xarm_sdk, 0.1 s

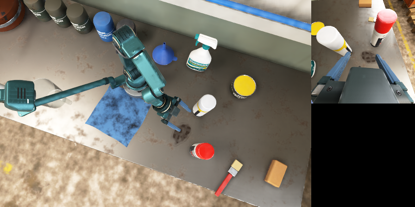R 271 89 1071, 48 40 -78, 56 -83 -8, 80. Camera 322 -69 1913, -19 10 -98, 44 90 1
arm.set_servo_cartesian([271.2, 88.7, 1071.1, -173.9, -38.1, 30.1])
arm.set_gripper_position(850)

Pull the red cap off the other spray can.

arm.set_servo_cartesian([328.6, 66.2, 1074.4, -170.7, -43.1, 24.5])
